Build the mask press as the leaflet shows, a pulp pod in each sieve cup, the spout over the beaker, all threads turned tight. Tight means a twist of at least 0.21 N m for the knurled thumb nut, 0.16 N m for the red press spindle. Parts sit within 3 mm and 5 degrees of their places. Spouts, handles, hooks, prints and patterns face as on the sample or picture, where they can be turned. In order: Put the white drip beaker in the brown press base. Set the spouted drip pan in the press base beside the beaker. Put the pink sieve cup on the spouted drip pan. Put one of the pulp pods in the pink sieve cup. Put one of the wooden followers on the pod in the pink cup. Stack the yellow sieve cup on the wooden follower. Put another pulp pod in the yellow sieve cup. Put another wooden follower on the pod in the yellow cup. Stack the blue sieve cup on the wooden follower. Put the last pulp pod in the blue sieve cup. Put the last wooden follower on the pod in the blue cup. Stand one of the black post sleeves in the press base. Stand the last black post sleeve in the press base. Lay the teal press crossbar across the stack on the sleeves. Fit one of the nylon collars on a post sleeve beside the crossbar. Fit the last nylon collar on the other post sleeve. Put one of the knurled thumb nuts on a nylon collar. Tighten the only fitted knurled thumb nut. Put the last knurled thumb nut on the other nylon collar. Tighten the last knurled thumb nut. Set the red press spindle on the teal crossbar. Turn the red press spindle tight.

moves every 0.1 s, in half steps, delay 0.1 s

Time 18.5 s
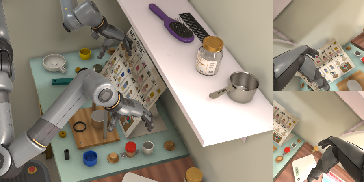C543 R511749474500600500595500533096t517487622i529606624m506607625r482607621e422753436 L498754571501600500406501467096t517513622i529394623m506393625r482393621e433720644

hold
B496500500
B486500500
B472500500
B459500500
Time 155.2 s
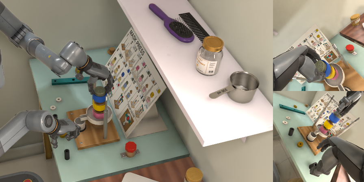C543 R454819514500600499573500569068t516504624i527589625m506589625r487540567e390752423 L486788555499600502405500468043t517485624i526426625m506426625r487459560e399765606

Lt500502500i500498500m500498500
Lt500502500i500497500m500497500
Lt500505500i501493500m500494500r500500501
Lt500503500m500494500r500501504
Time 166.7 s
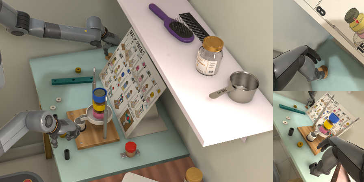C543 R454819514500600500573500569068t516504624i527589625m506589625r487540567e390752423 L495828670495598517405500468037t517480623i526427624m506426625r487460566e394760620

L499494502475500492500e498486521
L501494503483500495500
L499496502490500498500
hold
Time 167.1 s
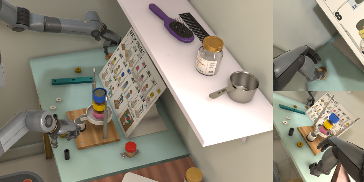C543 R454819514500600499573500569068t516504624i527589625m506589625r487540567e390752423 L495827670500600501405500468037t517480623i526427624m506426625r487460566e394757624

L500500500498498499500
hold
hold
L499486502503502499500
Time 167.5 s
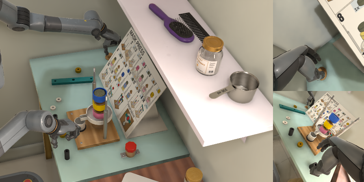C543 R454819514500600499573500569068t516504624i527589625m506589625r487540567e390752423 L495827670500600500405500467037t517480623i526427624m506426625r487460566e394757624

L499478502503502497500
L497496501
L498522499
L500522500
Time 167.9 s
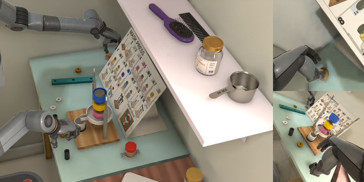C543 R454819514500600500573500569068t516504624i527589625m506589625r487540567e390752423 L495826670501600501405502468038t517480623i526427624m506426625r487460566e392757625

hold
hold
hold
hold
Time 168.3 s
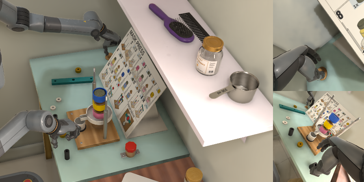C543 R454819514500600499573500569068t516504624i527589625m506589625r487540567e390752423 L495828670501600501405502468038t517480623i526427624m506426625r487460566e394757624

L500500500
hold
hold
L500488500500498500500
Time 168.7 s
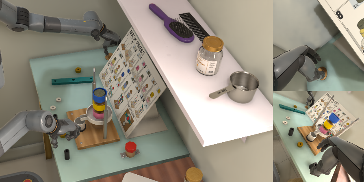C543 R454819514500600499573500569068t516504624i527589625m506589625r487540567e390752423 L495828670501600501405502468038t517480623i526427624m506426625r487460566e394757624

L497478501500496500500
L494478509500490500500
L490490515500482500500
L489500517500478500500
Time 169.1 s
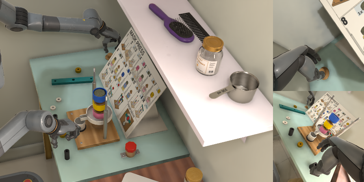C543 R454819514500600500573500569068t516504624i527589625m506589625r487540567e390752423 L494824671501600501407502463038t517480623i526427624m506426625r487460566e392758624

L490508515500480500500
L494516509500488500500
L499522504500494500500
L500516500
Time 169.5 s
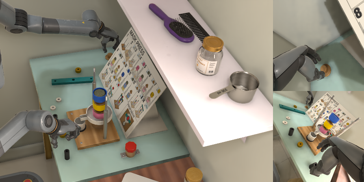C543 R454819514500600499573500569068t516504624i527589625m506589625r487540567e390752423 L492826674501600501412502452038t517480623i526427624m506426625r487460566e392759623

L500506500
hold
hold
hold
L500508500
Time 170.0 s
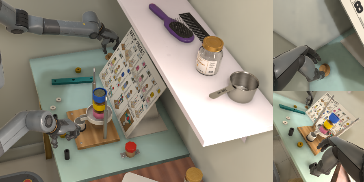C543 R454819514500600499573500569068t516504624i527589625m506589625r487540567e390752423 L492828674501600501412502452038t517480623i526427624m506426625r487460566e393759622

L500518500
L500524500
L500524500
L500522500
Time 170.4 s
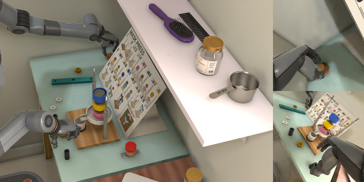C543 R454819514500600499573500569068t516504624i527589625m506589625r487540567e390752423 L492832674501600501412502452038t517480623i526427624m506426625r487460566e394759621

L500518500
L498510499
L498504499
hold
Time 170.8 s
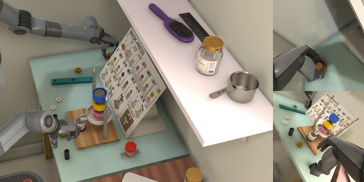C543 R454819514500600499573500569068t516504624i527589625m506589625r487540567e390752423 L492835674501600501412502452038t517480623i526427624m506426625r487460566e396759621

hold
Lt500497500i500502500m500503500
Lt500495500i499508500m500505500
Lt500495500i499510500m500505500
Lt500496500i500504500m500505500
Lt500496500i500504500m500505500
